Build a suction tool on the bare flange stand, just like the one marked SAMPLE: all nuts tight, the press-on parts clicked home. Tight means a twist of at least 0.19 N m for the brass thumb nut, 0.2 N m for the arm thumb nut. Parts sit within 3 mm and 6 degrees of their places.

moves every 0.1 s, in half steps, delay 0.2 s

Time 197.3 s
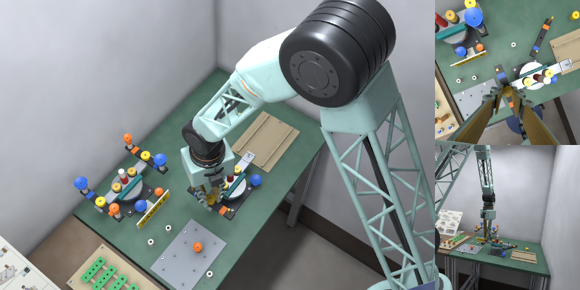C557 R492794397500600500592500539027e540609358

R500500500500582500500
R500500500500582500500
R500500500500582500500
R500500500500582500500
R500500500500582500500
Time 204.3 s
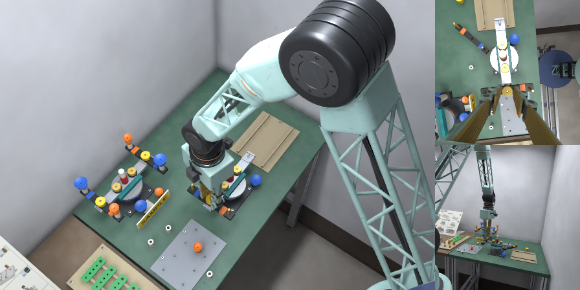C557 R493794397500600499574499433036e541609359

R500500500500416500500
R500500500500418500500
R500500500500418500500
R500500500500418500500
R500500500500434500500
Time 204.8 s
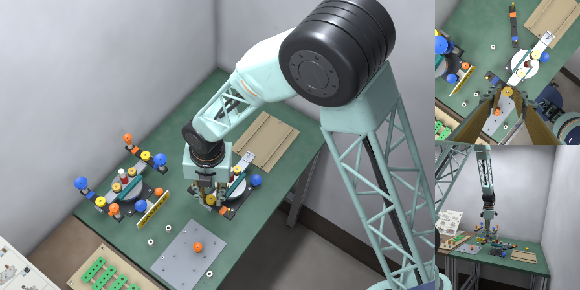C557 R493794396500600499600500504036e540609358

R500500500500456500500
R500500500500478500500
hold
R500500500
R500498500498502501485
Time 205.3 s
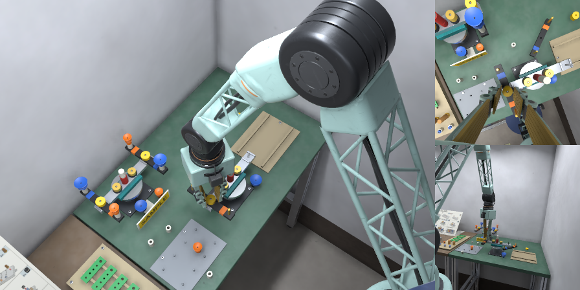C557 R492794397501600500592500539036e540609358

R500500500
R500500500500500500500
R500500500
hold
hold
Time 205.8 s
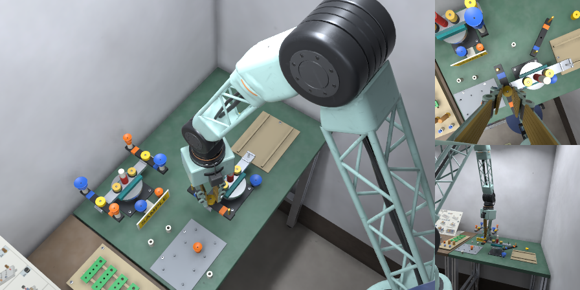C557 R492794397500600499592500539027e541609358

R500500500500534500500
R500500500500568500500
R500500500500582500500
R500500500502582499500
R500500500500582500500
R500500500500584500500
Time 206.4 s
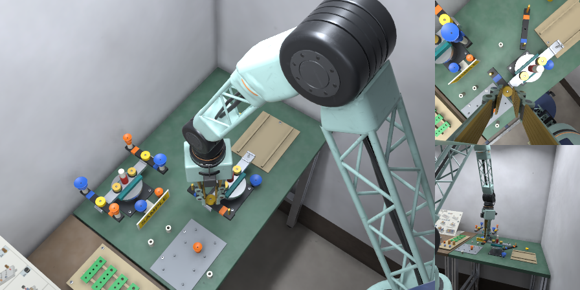C557 R492794397500600499600500493027e541609358

R500500500499584498500
R500500500499582498500
R500500500499582498500
R500500500499582498500
R500500500499582498500
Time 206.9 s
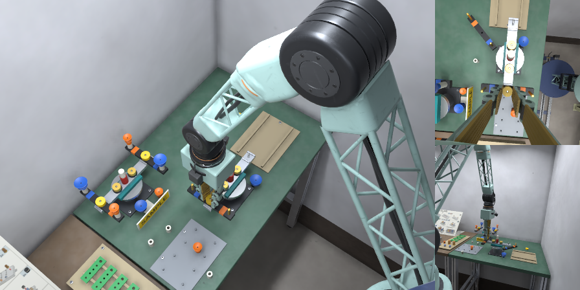C557 R492794397500600499567500425027e541609358

R500500500499582498500
R500500500499584498500
R500500500499584498500
R500500500500582500500
R500500500500582500500
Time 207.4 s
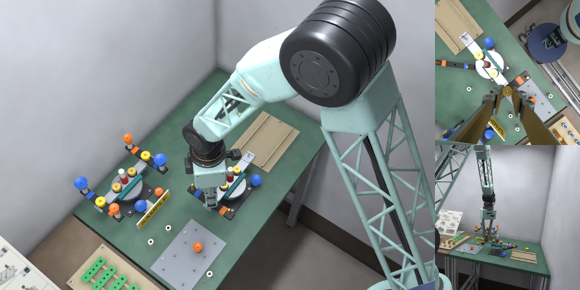C557 R492794397500600499496499400027e541609358

R500500500500582500500
R500500500500582500500
R500500500500584500500
R500500500499584498500
R500500500499582498500
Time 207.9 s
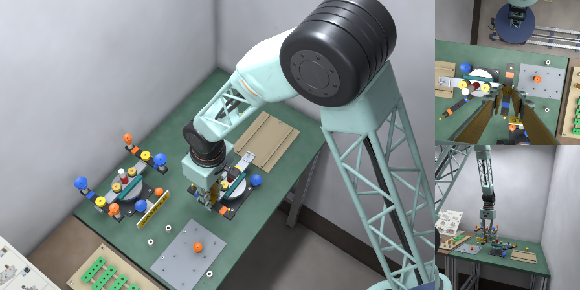C557 R492794397500600500428500431027e541609358

R500500500500582500500
R500500500500582500500
R500500500500582500500
R500500500500582500500
R500500500499582498500
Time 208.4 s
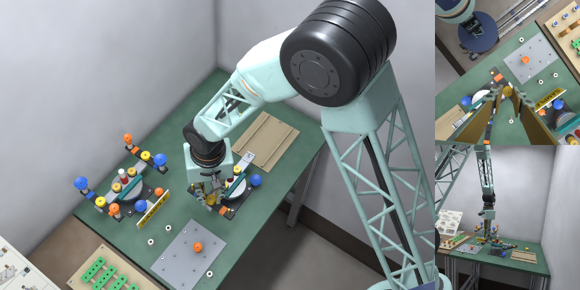C557 R492794397500600499400500493027e541609358

R500500500499584498500
R500500500499584498500
R499500498499582498500
R500500500499582498500
R500500500499582498500
